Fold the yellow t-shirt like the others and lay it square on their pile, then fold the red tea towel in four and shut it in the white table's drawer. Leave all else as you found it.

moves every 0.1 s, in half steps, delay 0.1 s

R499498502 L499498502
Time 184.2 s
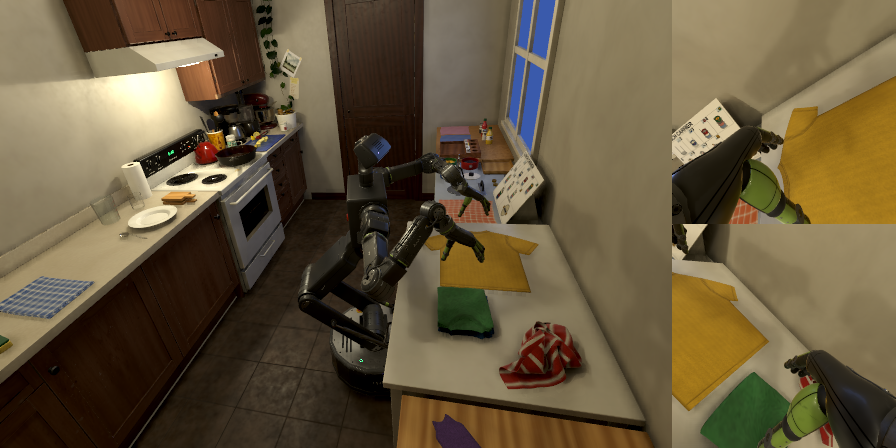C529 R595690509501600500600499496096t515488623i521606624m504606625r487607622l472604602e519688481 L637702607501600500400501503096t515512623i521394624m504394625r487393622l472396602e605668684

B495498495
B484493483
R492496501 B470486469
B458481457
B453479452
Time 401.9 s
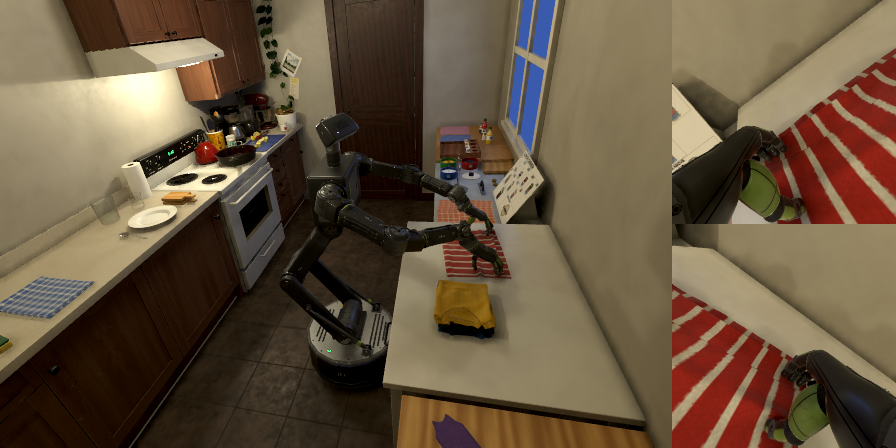C529 R636739558506600506598495479062t515509624i521586626m504586625r487587622l472588609e540677526 L651738623502600492403503524069t516496624i521411626m504411625r488411622l472409608e578683692

R504504498t500482499i500510500m500515499r500510500l500508497 L502508501t499511500i500492500m500488501r500492500l500495498
Rt500489499i500503500m500509500r500503500l500502499 L502508501i500497499m500491500r500497499
R501504498t500485498i500508500m500514499r500509500l500507497 L502508501t500512498i500494499m500486499r500494500l499493497
R503504500t500489497i500506499m500511499 L503508503t500512497i500495500m500485499r500495500l499495498
R504502498t500490497i500506500m500511499r500507500l500505498 L504508501t500512497i500495501m500486499r500494500l500496498
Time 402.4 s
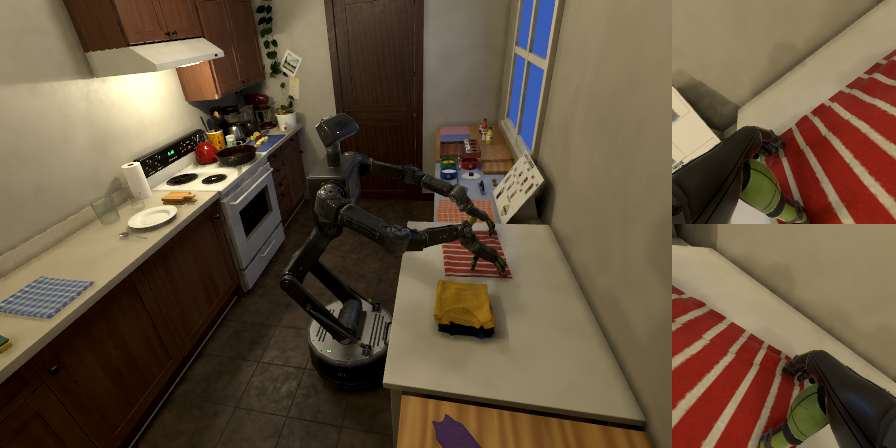C529 R637739558506600506598496479094t515490624i521597626m504602625r487597622l472598606e540677527 L652738622502600492403504524087t515504625i521403625m504401625r487402622l472402606e578683691

R503502500t500492496i500505499m500509499r500507499l500504498 L503506500t499510497m499488499r500496500l500497499
R503500500t500496498r500505500 L502506501t500509497i500497500m499487499r500495499l500497499
R503500500i500503499l500503498 L503506500t500506497i500496499m499490499r500494500l500495497
R504498498t500504502i500503499r500502500l500502499 L503504500i500496499r500495500
R504498498t500505503m499500501l500502499 L503504500t500502498r500497500
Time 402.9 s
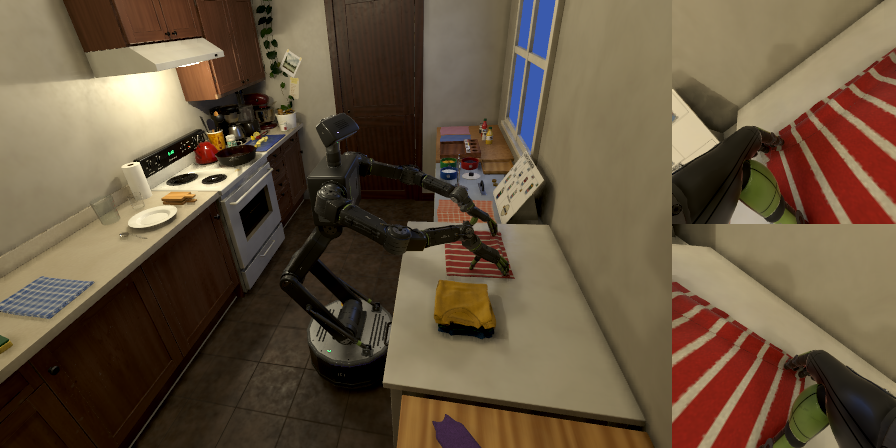C529 R639740557506600506598496480096t515482620i521604625m504612624r487606622l472602603e541677529 L654739622502600492403504524096t515518621i521396625m504388624r488392621l472398604e578683689

R503498500t500505503m499499501 L502502501t501497502m500499500
Rt499505502m499497501 Lt500494503m500501500
Rm500497501 Lt500494503m500503500r500501500
Rt499504501m500496501 Lt500494502m500504500r500502501
Rt500504501m500496501 Lt500494502m500505501r500503501
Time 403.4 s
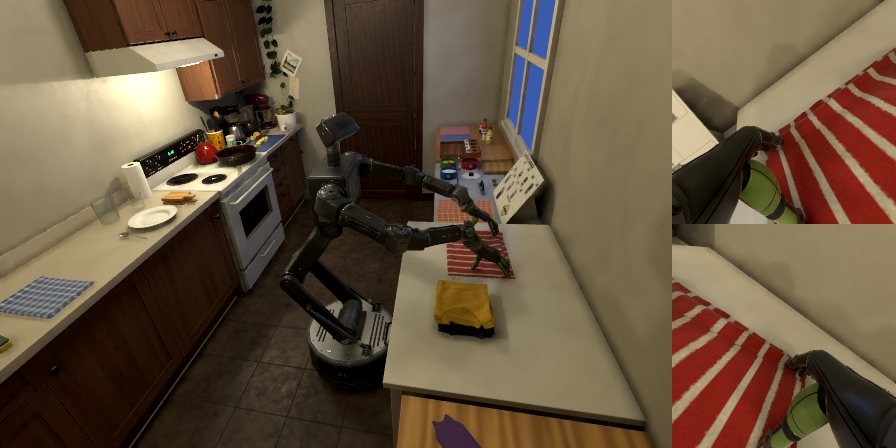C529 R639739557506600506598496479096t515486623i521606624m503611625r487606622l472604602e542677529 L655739622502600492403504524096t515516622i521395624m504387624r488390621l473398603e578683689

Rm500495501 Lm500505501
Lt500495502m500505502
Rm501496501 Lm500505502r500501500
Rt499502501m501496501 Lt500495501m500506501l499498499
Lm500506501
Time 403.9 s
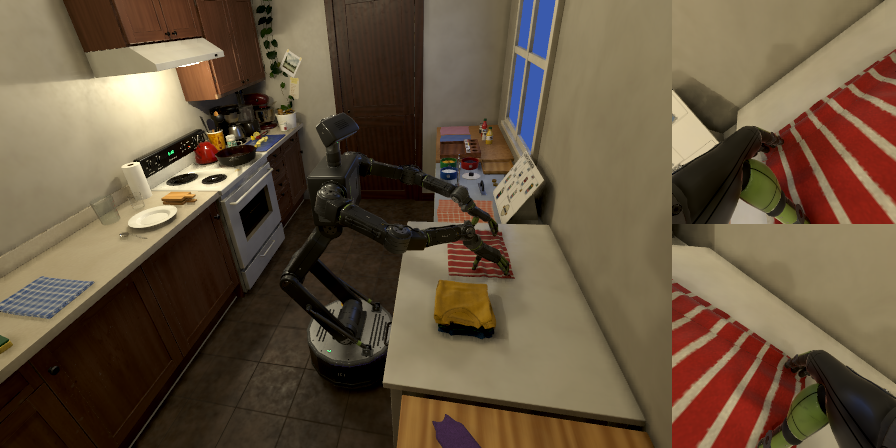C529 R639739557506600506598496479096t515488623i521606624m504608625r487606622l472604602e542677529 L655739622502600492403504524096t515512623i521395625m504391625r488393622l473398603e578683689

Lm500506501l499498499
Rm500497500
Rm500497500 Lt499498501
hold
Lt499499500
Rt499501500
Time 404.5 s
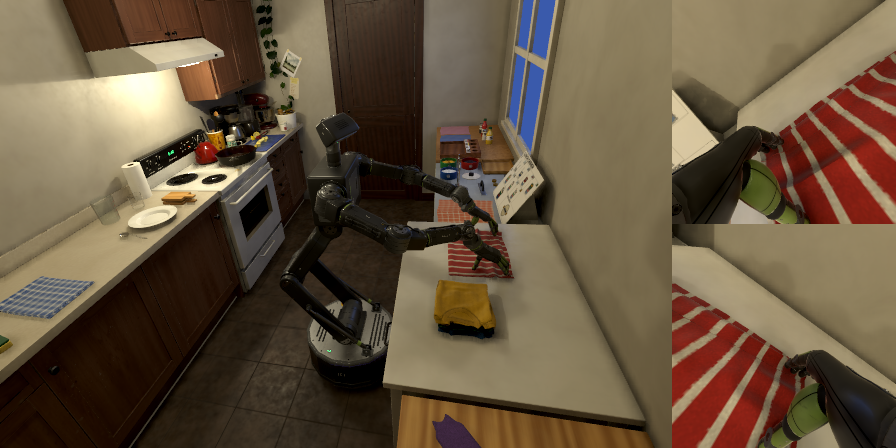C529 R639739557506600506598496479096t515489623i521606624m504605625r487606622l472604602e542677529 L655738622502600492403504524096t515510624i521395625m504394625r488393622l472396602e578683689

R500502500 L499504502500500503500m499504501
R507498498502500504500m500499500 L506502500502500504500t499500500
R511492496502498507500t500501500e517488520 L511496499500500506500
R511488499t500499500e514488517 L511492499500500506500t500501500
R508482499500500503500t501500500i500498501m499498500r500498500l500499501e512486513 L508486499502500504500t501499500i500501500m500502500r500502500l500501501
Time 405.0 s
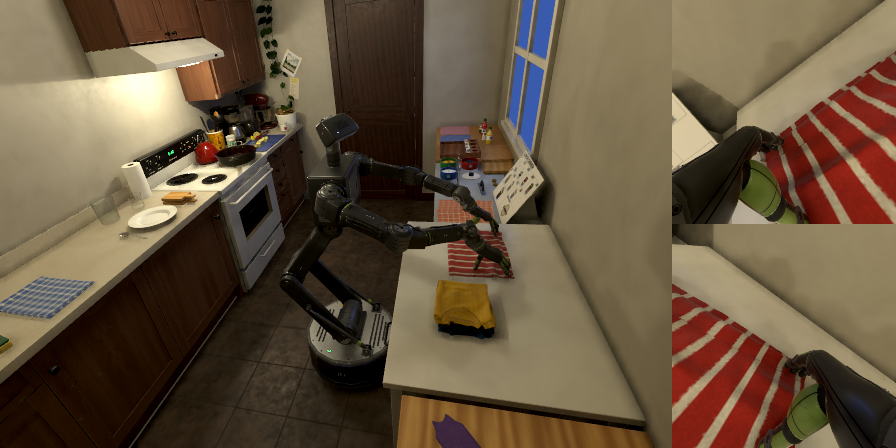C529 R641739557503600507598498480096t514490623i521606624m504604625r487606622l472604602e543676531 L656738622500600493403502524096t514511623i521395625m504397626r488393622l472396602e579682686

R503476500m500499500e508488506 L503478500t501499500
R501468498t500503501i500496501m500498500r500497500l500497501 L500470500t500498501i500502500r500504500l500502501
R498464499r500498500l500498501 L502462501m500499500r500502500
R500458500t500505501r500494500l500496502 L502458501t500495501m500499499r500506500l500504502
R498454499t500509502i500498501m500499500r500497500l500499501 L500456503t500491502i500497499m501500500r500502500l500502501
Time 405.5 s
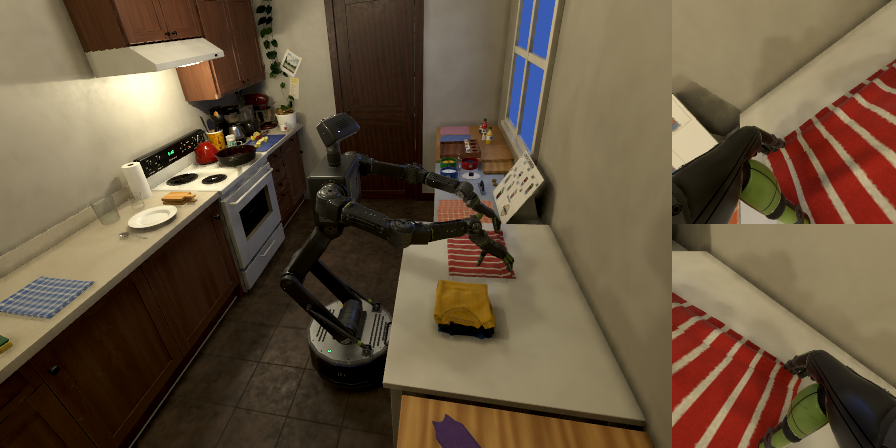C529 R643732556502600507598500480096t515491624i521602625m504603625r487603622l472601603e545672532 L658732621499600493403500524094t515510624i521402626m504399626r488397622l472398603e580679685

R498458499t500501500 L499460502t500498501i500497499m500499500
R498476499t500499500i500498500m500498500 L499476502t500495501i500498499m500502500
Rt500497499i500500499 Lt500503499i500496499l500497499
Ri500503499 Lt500499500i500495499m500500499l501500500
Lt500494501i500498500m500501500l500501500
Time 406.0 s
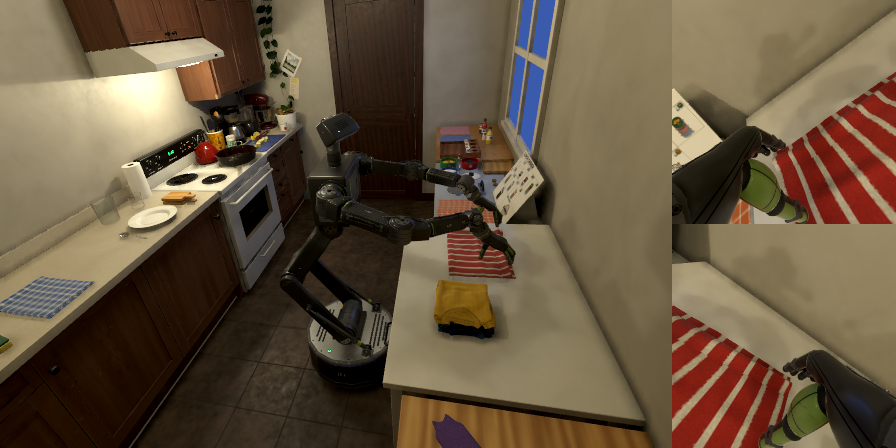C529 R643725555502600507598500480090t515494625i521598627m504601625r487600622l472600604e545669531 L658725622498600493403500524086t515503625i521403627m504400625r488399622l472399604e581676686

R496498502 Lt500502500i500499499m501500500
Lm500501500
R494498500 L496498502i500499499
R493498502 L492498503t500502499 B502500500
R489498504 L489498504e500494506 B504500500
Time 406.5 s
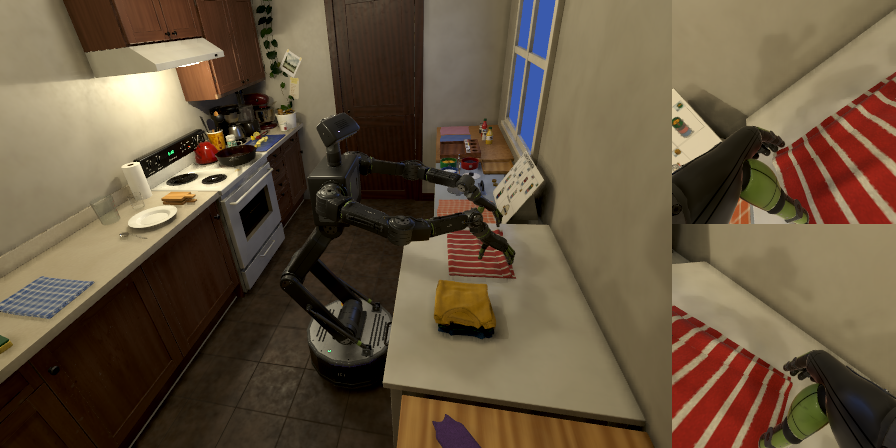C529 R643725556502600507598500480092t515494624i521601626m504600625r487600622l472600604e544669530 L658725622499600493403500524090t515506625i521400625m504400625r488399622l473403606e581676686

R488498505 L488498505 B506499500
R485500505 L485498505 B507499500
R482498506 L481500507 B509499500
R478496507 L478498507 B511499500
R477496509 L475496508 B512499500
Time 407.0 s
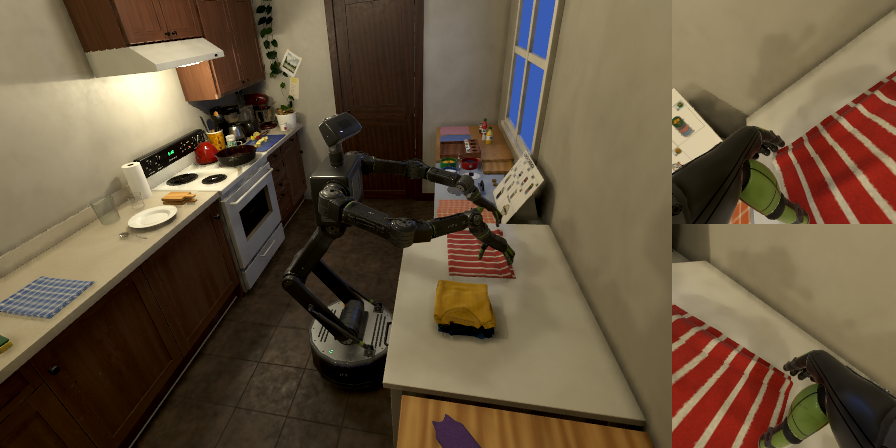C529 R643725556502600507598500480092t515494624i521601626m504600625r487600622l472600604e546669527 L658725622499600493403500524091t515506624i521400625m504400625r488399622l473403606e583676689

R474500509 L474498509 B512499499
R471498509 L471498509 B513498499
R470496511 L470498511 B515498500
R468498510 L468496510 B516499500
R468500512e489496485 L470498511 B516499500
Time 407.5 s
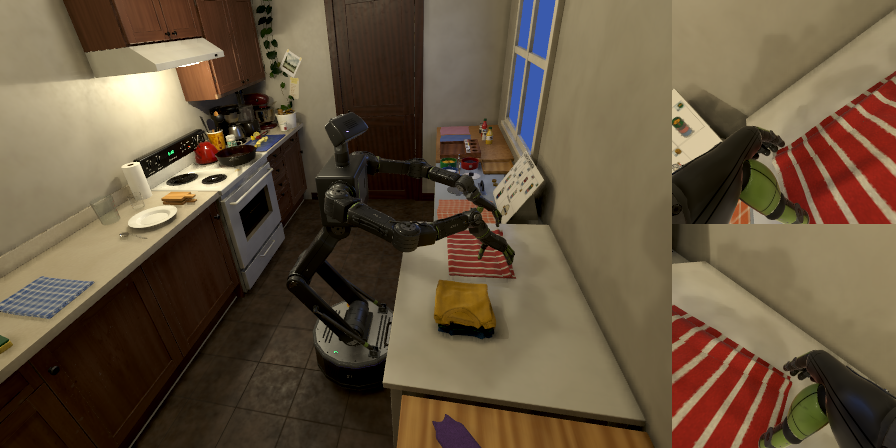C529 R642725555502600507598499480092t515494624i521601626m504600625r487600622l472600604e549669519 L658725622499600493403500524091t515506624i521400625m504400625r488399622l473403606e589677693

R468498512 L468498512 B516498500
R468496512 L466498513 B516498500
R467498511 L465496510 B516498499
R467498511 L468498510 B516498499
R468498510 L470498511 B516499500
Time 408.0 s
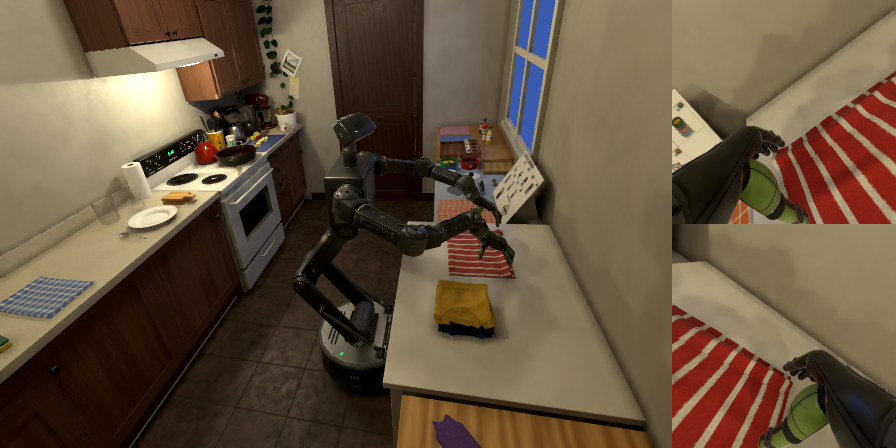C529 R642725555502600507598499479092t515494624i521601626m504600625r487600622l472600604e553669512 L658725621499600493403500524091t515506624i521400625m504400625r488399622l473403606e595678697

R470498511 L470498511e494496519 B515499500
R471498512 L472498511 B514499500
R472498511 L474498509 B513499500
R475498508 L472498508 B512499500
R478498507 L475498508 B510498499
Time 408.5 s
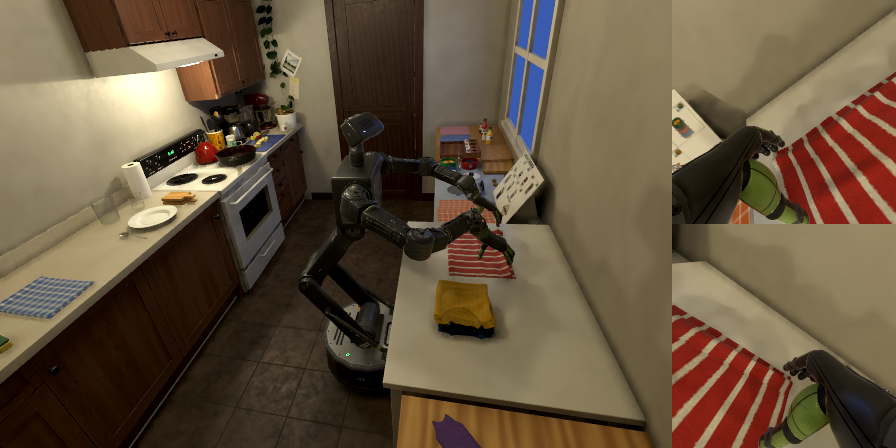C529 R642725555502600507598499479092t515494624i521601626m504600625r487600622l472600604e557670506 L658725621499600493403500524091t515506624i521400625m504400625r488399622l473403606e600678700

R481498507 L481498507 B509499499
R483498504 L485496505 B508499500
R488498505 L488496505 B507499500
R490498505 L490498505 B505499500
L493498502
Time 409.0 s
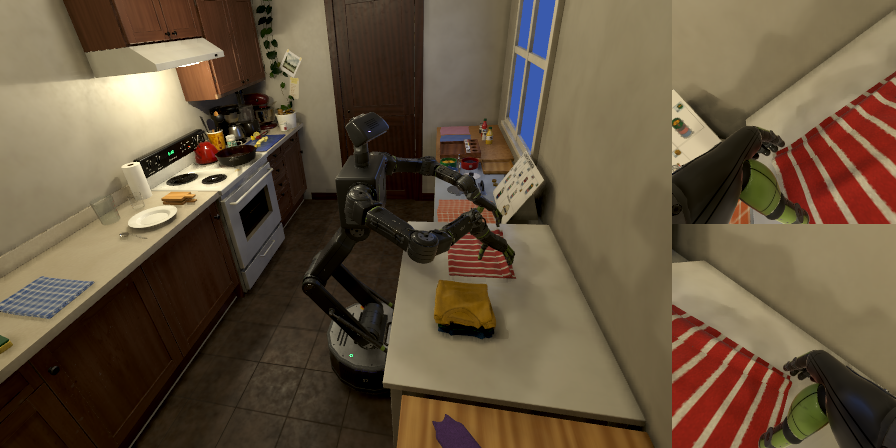C529 R642725555502600507598499479092t515494624i521601626m504600625r487600622l472600604e560670503 L658725621498600493403500524091t515506624i521400625m504400625r488399622l473403606e604678701

R494496500 L494498500
hold
hold
hold
hold
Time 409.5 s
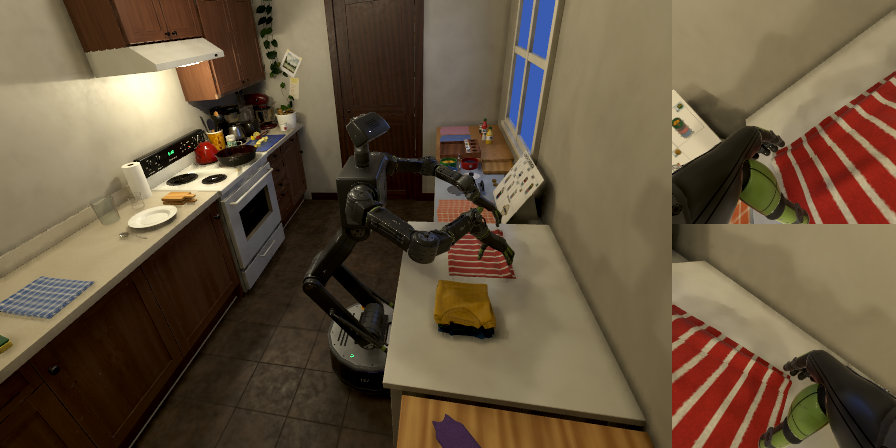C529 R642725555502600507598499479092t515494624i521601626m504600625r487600622l472600604e560670502 L658725621498600493403500524091t515506624i521400625m504400625r488399622l473403606e604678702

R501500498498500499500t500503500i500498500m500497500r500498500l500498501 L500500500t500496501i500502501m500501501r500503500l500499499
R501502498t500506500i500493500m500495500r500495500l500496502 L501502498500500497500t500491501i500505501m500503500r500506500l500501501
R503504500498500499500m500495500r500495500 L501504498501500496500t500495500i500505500m500505500r500504500
R503504500497500497500t500503501i500504499m500499500 L501504498i500503499r500504500l499502501
R504504498t500511501i500501500m500496500r500496500l500496502 L503504497501500498500t500499499i500502499m500505500r500504500
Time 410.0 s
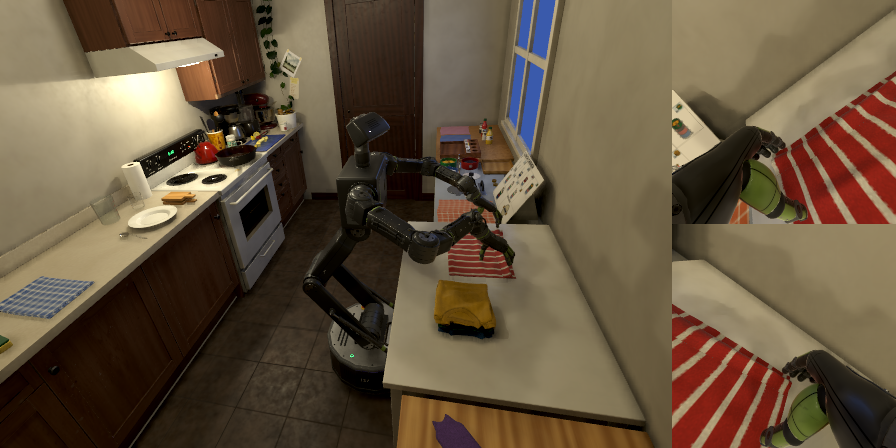C529 R643726555503600506598499479081t515499624i520594627m504596625r487596622l472597606e560671503 L658726621500600494403501525081t515500625i521405626m504403625r488404622l473405607e604679701

R503504500500500497500t500505500i500495499m500495500r500495500 L503504497501500496500t500497500i500504500m500505500r500504500
R504504501498500496500t500501499i500491499r500495500l500496502 L503502497t500495500i500506500m500505500r500504500l500503501
R503504500497500497500t500500499i501493499m500495500r500495500l501496502 L501502498500500497500t500495500i500506500m500505500r500504500l500504501
R504504498t500503500m500495500r500495500l501495501 L501502498500498497500t500496500i500505500m500505500r500504500
R504504498498500499500i500495500m500495500r500495500l500495501 L503504497t500496500i500505500m500505500r500504500l500506501
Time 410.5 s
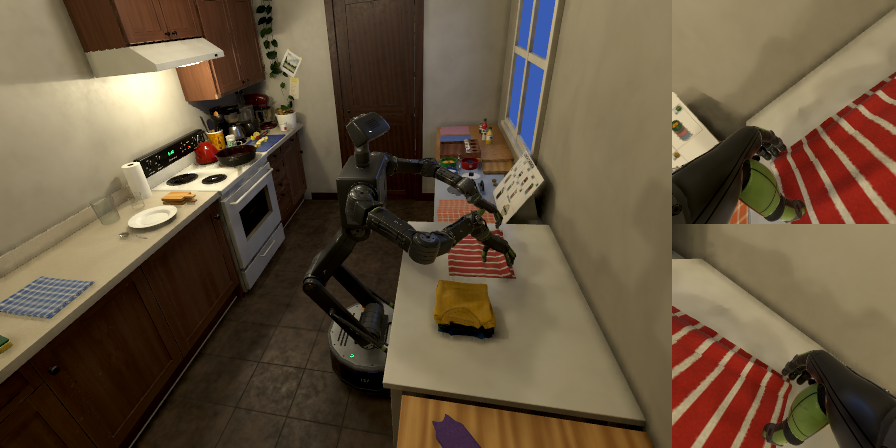C529 R645727554505600504598496479071t515504624i521590625m504591625r487590622l472592608e561672503 L660727620502600494403504525070t515496625i521411625m504410625r488409622l472409609e604680700

R503504500497500497500t500505500i500495500m500495500r500495500l500495500 L503504497503500497500t500496500i500505500m500505500r500505500
R503504500i500495500m500495500r500495500l500495500 L503502497t500496500i500505500m500505500r500505500l500506500
R504504498497500497500t500503500i500495500m500495500r500495500l500496500 L503502497501500496500t500496500i500505500m500505500r500505500
R504504498t500504500i500495500m500495500r500495500l500495500 L503502500t500496500i500505500m500505500r500505500l500504500
R504504498t500504500i500495500m500495500r500495500 L501504498500500497500t500496500i500505500m500505500r500505500l500503500
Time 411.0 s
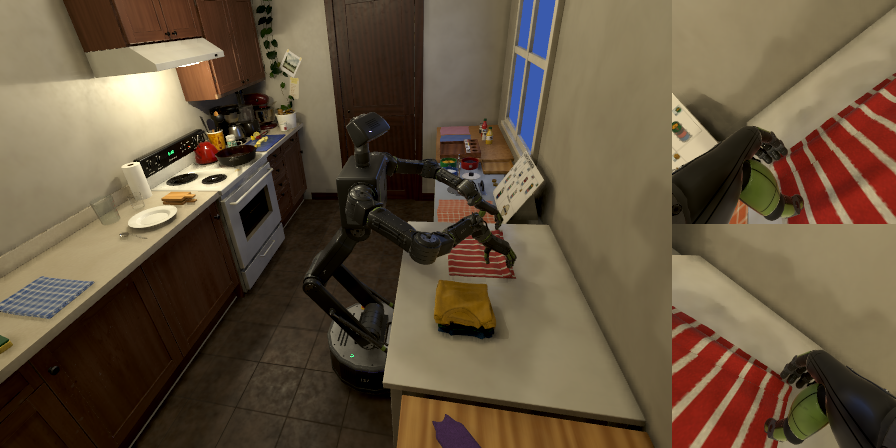C529 R646729554507600502598494480058t515510624i521583625m504583625r487582622l473583609e561673504 L661729619505600496403506524057t515490624i521418625m504418625r488416622l472417609e604681699

R504504498498500496500t500509500i500495500m500495500r500495500l500495500 L503504497500500497500t500496500i500505500m500505500r500505500l500506500
R504504501t500504500i500495500m500495500r500495500l500496500 L503504497500500497500t500496500i500505500m500505500r500505500
R503504500498500499500t500504500i500495500m500495500r500495500l500495500 L501502498501500496500t500490500i500505500m500505500r500505500l500505500
R504504498497500497500t500504500i500495500m500495500r500495500l500496500 L501504498t500496500i500505500m500505500r500505500l500504500
R503504500i500495500m500495500r500495500l500495500 L503504497501498498500t500496500i500505500m500505500r500505500l500506500
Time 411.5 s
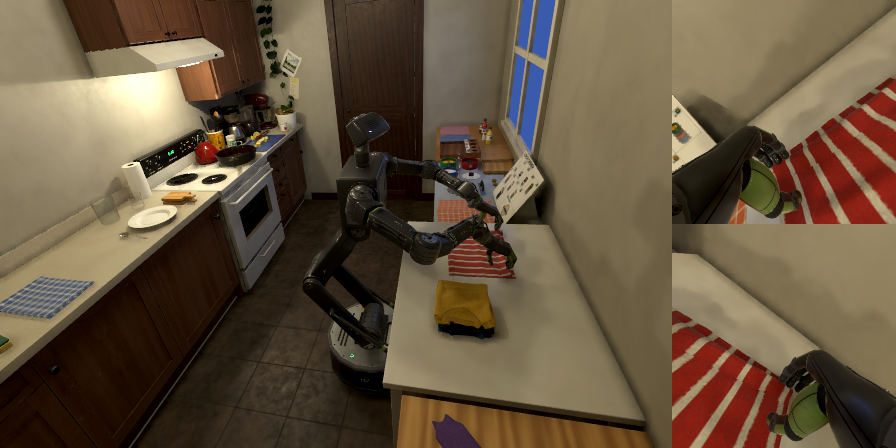C529 R648731553509600501598492480043t516517625i521575625m504575625r488575622l473576609e562674505 L662730619508600496403508524043t515484625i521426625m504426625r488424622l472424609e604682698

R503504500498500499500t500504500i500495500m500495500r500496500l500495500 L504504498501498498500t500496500i500505500m500505500r500505500
R504502498498500499500t499505500i500495500m500495500r500495500l500495500 L501502498501500496500i500505500m500505500r500505500l500505500
R504504498497500497500t499505500i500495500m500495500r500496500l500496500 L501504498t500495500i500505500m500505500r500505500
R503504500t500506500i500494500m500495500r500495500l500495500 L501504498500500497500t500495500i500505500m500505500r500505500l501505500
R504504501497500497500t500505500i500495500m500495500r500495500l500495500 L503502497t500495500i500504500m500505500r500505500
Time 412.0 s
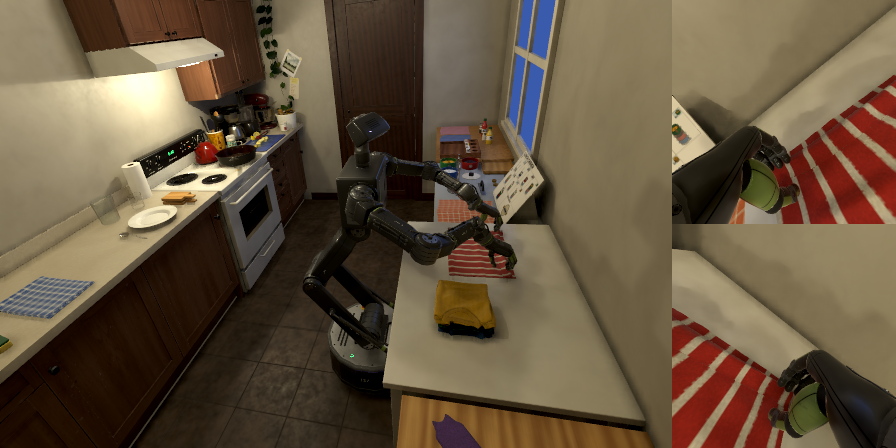C529 R650732553510599499597489480029t515523625i521567626m504567625r488567622l472569609e563675506 L663732618510599497403510524028t515477625i521434625m504433625r488432622l472431609e604683697

R506504500t500505500 L503504497501500496500t500495500m500503500r500504500
R501512498t500502500m500499500r500498500 L501512498t500495500
R498518499t500507498i500496499m500498499 L499520502t500495498i500503499m500501499l500501500
R497514500t500501500i500499500m499500500 L499514502t500498500i500501500m500501500
Rt500505499i500498500m500499500 L497504500m499500500
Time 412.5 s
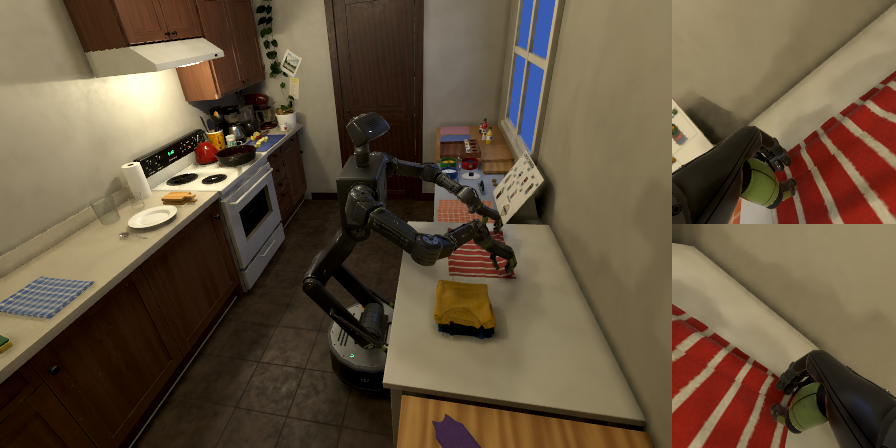C529 R651736553511599497597488480018t515530624i521562625m504563625r488562622l472564609e563677507 L664735618512599497404512524016t516469624i521438625m504438625r488437622l473435609e604685696

Rt501507498i500497499m500498499 Lm500500501
Rt500500501i500501500m500499500
Rt500498501m500501500
R499500502m500501501 L497500500
R499508502 L497506500
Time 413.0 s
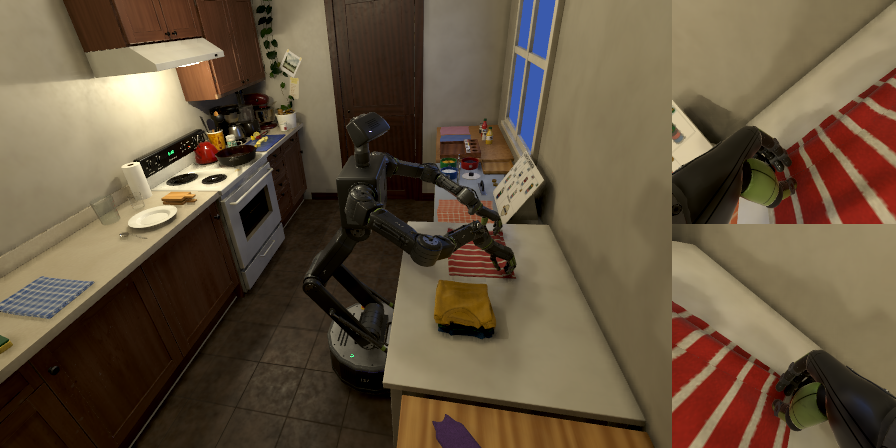C529 R651736553512599497597488480013t515533624i521561625m504561625r488562622l472564609e563677507 L664736618512599497404512523016t515469625i521438625m504438626r488437622l473435609e604685696

R497514500t500499500 L500512500
R497514500 L500512500
R500510500t500497500i500503500m500503500r500503500l500503500 L500510500t500502500i500497500m500497500r500498500l500497500
R501510498t500496500 L502508501500500503500
R504510498500500503500t500493500i500505500m500505500r500505500l500505500 L504508501t500506500i500495500m500495500r500496500l500495500
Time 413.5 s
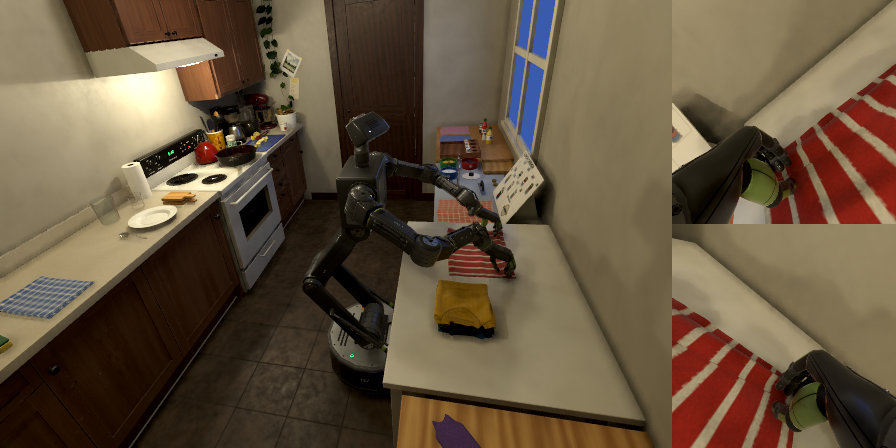C529 R651738553512599497597488480015t515532624i521562625m504562625r488563622l472565609e563678508 L664738617512599497404513524016t515469624i521438625m504438626r488437622l473435609e604686695

R505508497t500493500 L506508500502498504500t500507500
R505508497500500503500t501491500i500505500m500506500r500504500l500505500 L506508500t500509500i500495500m500495500r500495500l500496500
R503508497500500503500t501491501m500505500r500503500l500503500 L504508501t500508500l500497500
R503508497500500503500t501490501i500505500m500506500r500505500l500505500 L504508501500500503500t501510500i500494500m500495499r500495500l500495500
R501508498500502503500t501490501m500503500 L503508500502500504500m500495499
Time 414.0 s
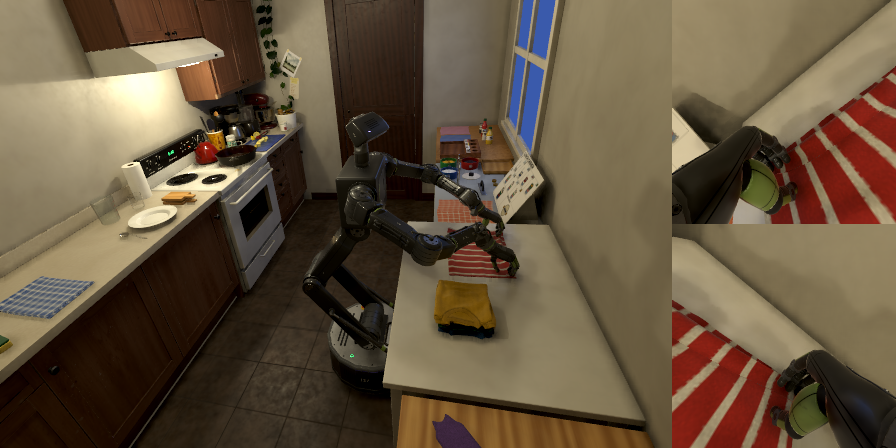C529 R652739553510599498598490480029t515525623i521569625m504570625r488569622l472571609e564678509 L666738617510599497403510523028t515475624i521432625m504432626r488431622l473429609e604686694

R501508498500502503500t501488501i500505500m500504500r500505500l500505500e506496505 L503506500t501511501i501492500m500493500r500495500l500495500
R501508498500500503500t501489501 L503506500t501510501i501493500m500494500
R501508498t501487501i500505500m500504500r500505500l500505500 L502506501502500501500t501512501i501491500m500495500r500495500l500495500
R501508498t501489500m500503500 L502508501t501511501i500497500m500498500
R501508498500500503500t501487500i500505500m500505500r500505500l500505500 L502508501500500503500t501512500i500498500m500497500r500495500l500495500
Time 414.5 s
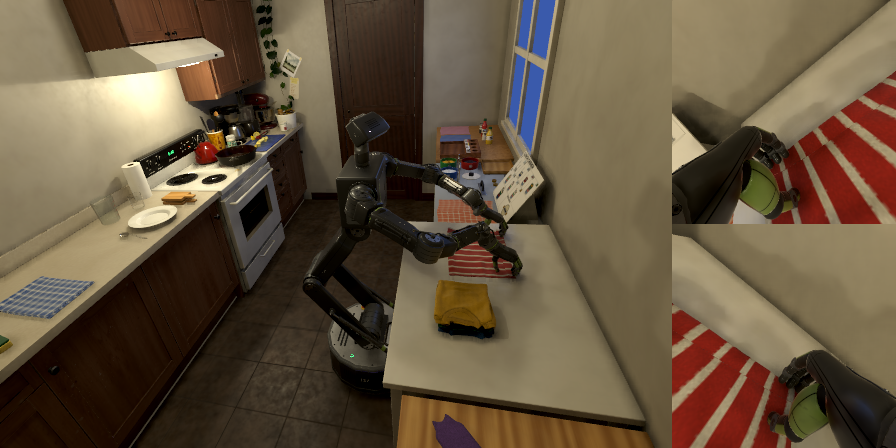C529 R654738552508600498598492480043t515517624i521575625m504575625r487575622l472577609e566677510 L668738617508600498403508523045t515483624i521422625m504423625r488425622l473423609e605685692

R501510498 L502508501
R501508498t500489500i500505500m500505500r500505500l500505500 L503508500502500501500t500511499i500497500m500495500r500495500l500496500
R500508500500500500500 L503506500t500509500l500497500
R500508500t500494500 L500506500t500506500
R498508499500500500500t500497500 L497506500500500500500
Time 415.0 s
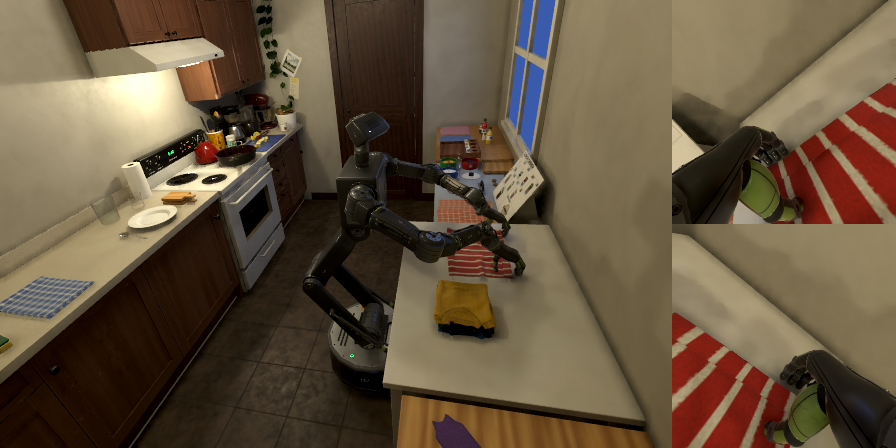C529 R656739552506600499598494480061t515505624i521581625m504582625r487582622l472585609e567676511 L669738616506600499403506523061t515494624i521418625m504418625r488418622l472416609e606685690

R497508500t500499500 Lt500500501
Rt500501500 Lt500499501
Rt500503500 Lt501498501
R494504500t500506500i500498500m500498500r500498500l501497500 L497504503t501496500i500503500m500503500r500502500l500502500
R492498501t500507500 L497498503t500496500
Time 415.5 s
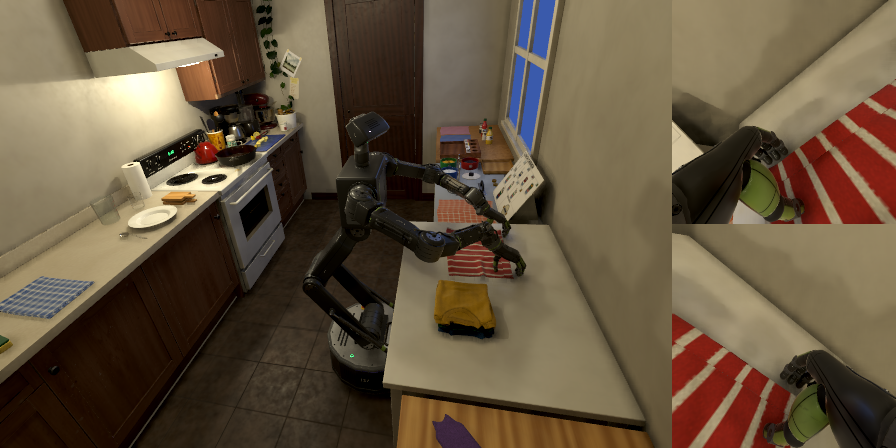C529 R656739552505600499598495480063t515504624i521582625m504582625r487583622l472585609e567676511 L669738616505600499403505523062t515495624i521418625m504417625r488418622l472415609e606685690

R489490501501500498500t500507500i500495500m500495500r500495500l500495500 L497490503498500499500t500489500i500505500m500505500r500505500l500505500e502490507
R489484501t500506500l500497500 L497484503t500495500i499502500m500501500r500506500l500506500
R489482501501500498500t500506500i500495500m500495500r500495500l500495500 L496482502497500500500t501488500i499507500m500503500r500506500l500506500
R490488502501500498500t500505500l500497500 Lt501482497i499512498m500506499r500506500l500506500
Rt500505500i500495500m500495500r500495500l500495500 L496496502t500496500i500505500m500504500r500503500l500503500
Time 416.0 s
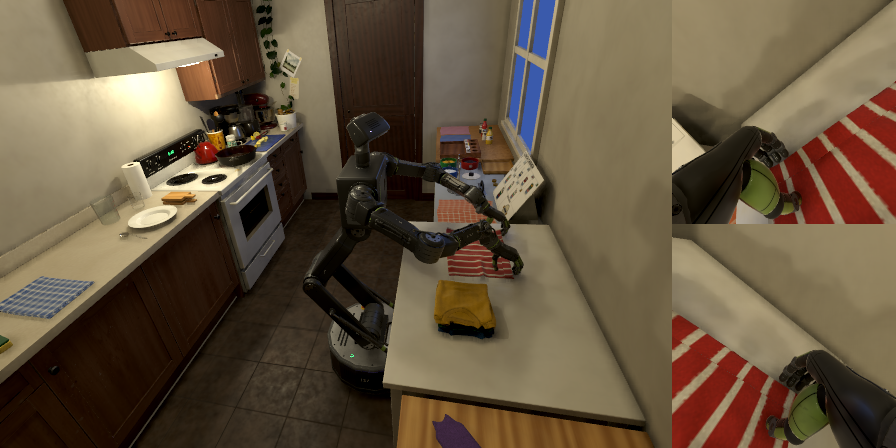C529 R654737552506600500598494480049t515513624i521577625m504577625r487578622l473580609e565676509 L669736616505600497403505523049t515486625i521423625m504421625r488424622l472422609e606683692

R496498502t500504500 L494498500t499499500m500504500
Rt500504500i500495500m500495500r500495500l500495500 L496498502t500501501i501498501m500499501r500503500l500502500
R494498500t500504500 L496498502500500497500t500500501i500501500m500501500
Rt500504500i500495500m500495500r500495500l500495500 Lt500496500i500504500m500504500r500505500l500505500
R496500502t500504500l500497500 L494498500t500496500
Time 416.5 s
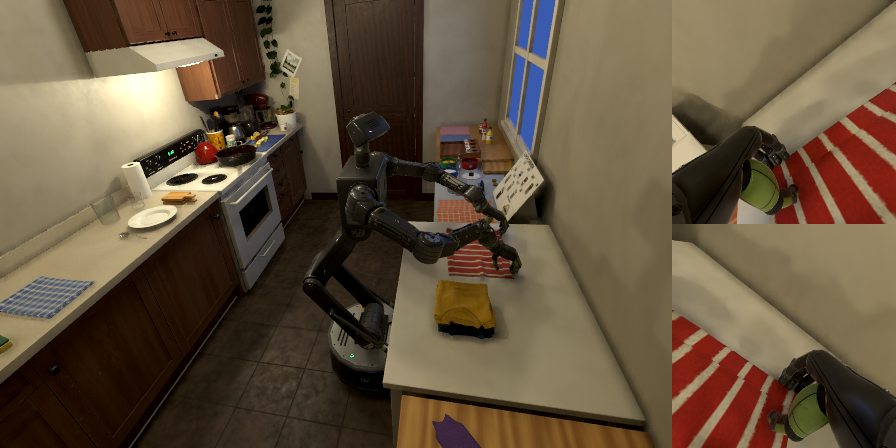C529 R653736552506600501598494480036t515520624i521571625m504570625r487571622l472573609e565676509 L669736617506600497403506523035t515477624i521429625m504426625r488429622l472427609e606683692

R496500502498500499500t500503500i500495500m500495500r500495500l500495500 L494500500t500494499i500504500m500504500r500505500l500505500
Rt500504500 L496500502t500495500i500504500m500504500
R494498500t500506500m500498500r500495500l500495500 L496498502t500496500i500504500m500504500r500505500l500505500
R494498500501500498500t500504499i500498499 L496498502t500497500i500504500m500504500
R494502500t500501500i500498500m500498500 L494502500t500497500m500504500
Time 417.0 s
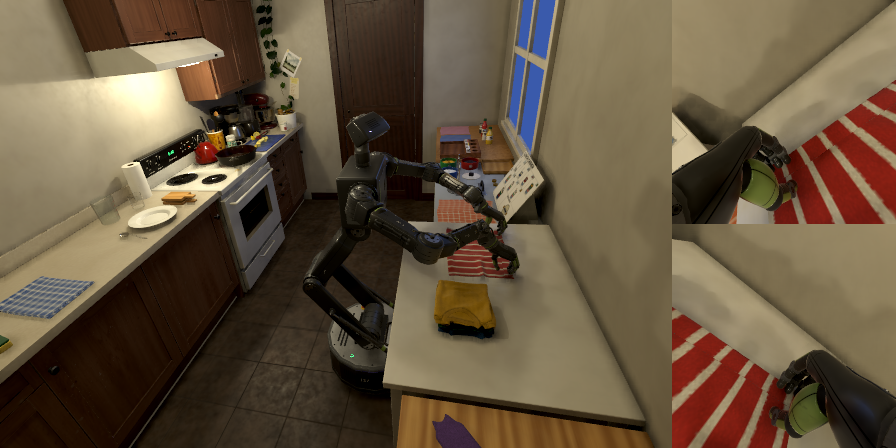C529 R652736553507600500598494480024t515525624i521565625m504565625r488565622l472567609e564676508 L668736617506600497403506523022t515471624i521435625m504433625r488435622l472433609e606683693

R497510500t500503500i500498500m500497500 L496508499t500501500i500499500m500499500
R497514500t500502501 L497514500t500494499i500502500m500501500
R499514502t500503501m500499500 L499514502t500499500i501500500
R500510500t500500501i500502500m500503500r500503500l500503500 L500510500t500498500i500501500
R501510498499500502500 L503508500t500501500r500499500l500499500
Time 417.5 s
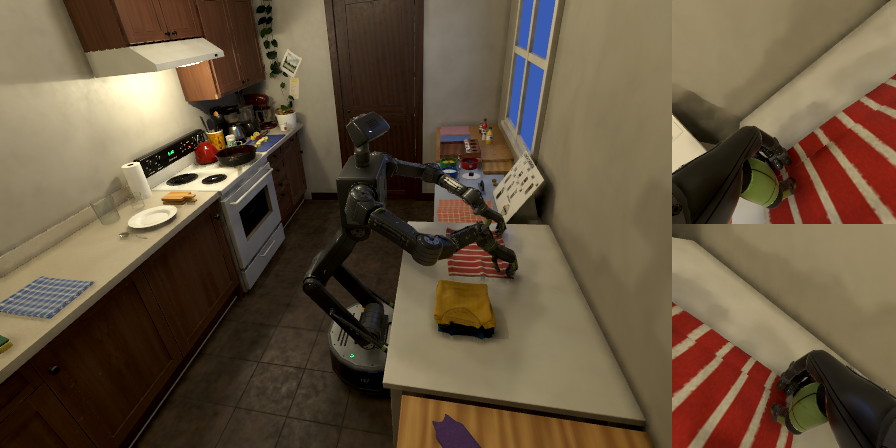C529 R652739553507600501598493480018t515529624i521562625m504562625r488563622l472565609e564677509 L667738617506600497403507523016t515467624i521437625m504435625r488438622l472436609e605684693

R504510498500500503500t500496500i500505500m500506500r500505500l500505500 L506508500500500503500t500505500i500496500m500498500r500496500l500496500
R507510498500500503500m500506500 L507508498t500506500i500495500m500497500r500495500l500495500
R508510497500500503500t500493499i500505500m500508500r500505500l500505500 L507508498502500504500t500509501i500492501m500494501r500493500l500493500
R505510497500500503500t500494499m500507500 L506508500t500508501i500492501m500494501
R505508497t500492500i500506501m500509501r500505500l500505500 L506508500t501511501i500489501m500490501r500494500l500494500
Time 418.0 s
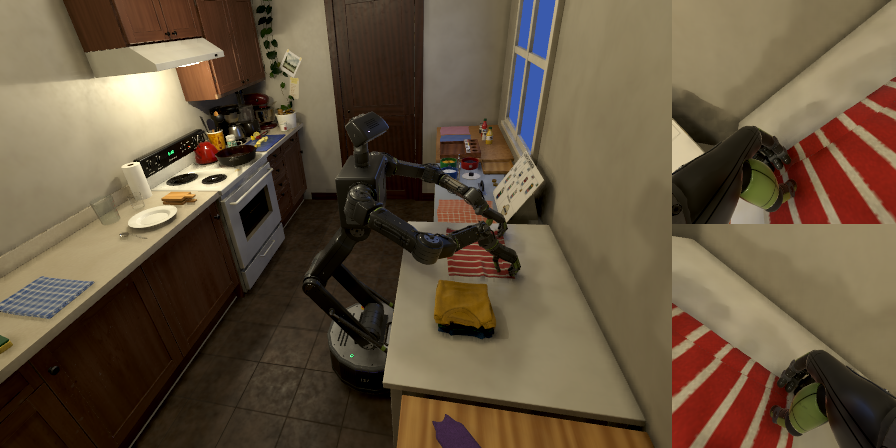C529 R653739553506600501598495480027t515526624i521567625m504568625r487568622l472570609e565677510 L669738616504600497403505523022t515472624i521435625m504434624r488433622l472431609e606684691

R505508497499500502500t500492500i500507500m500508501 L506508500502500501500t501511501i500489501m500491501
R505508497500500503500t501489500i500511500m500511501r500505500l500505500 L507508501t501514500i500488500m500489501r500495500l500495500
R504508498t500490501i500509500m500509501r500504500 L506508500500500503500t501513500i500491499m500491500
R504506498i500503500 L503508500t501511500i500499499m500493500
Rt500495501i500501500m500506501r500500499 Li500503500m500501500
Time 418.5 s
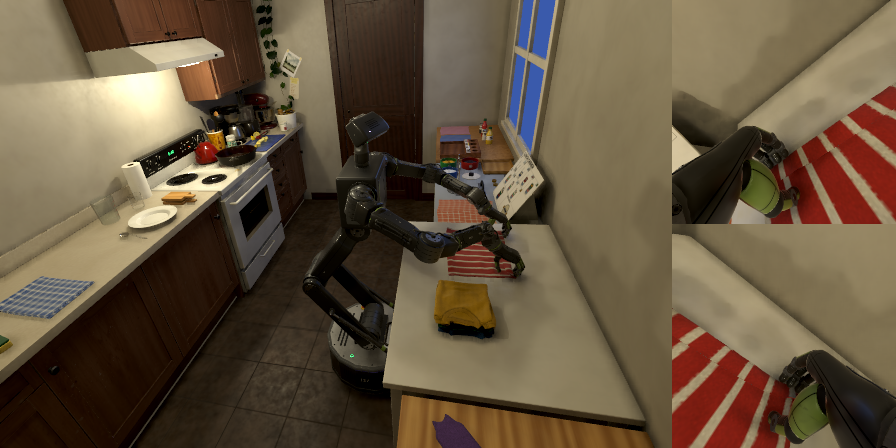C529 R656739552504600501598497480046t515517623i521578625m504579625r487575622l472577609e567677511 L671738616503600497403503523046t515482624i521420625m504421626r488425622l472423609e607684689

Rt500507500i500496500m500498500r500497500l500498500 Lt501497501i500502501m500502500r500501500l500501500
Rt501516498i500493499m500493499 Lt501486499i500504500m500504499
Rt502523496i500489499m500490499 Lt500498501i500501500m500501500r500502500l500502500
Ri500492499 Lt501491499i500505499m500503499r500503500l500502500
Rt501510498i500494499m500495499r500497500l501496500 Lt500502500i500500501m500499500r500499500l500499500
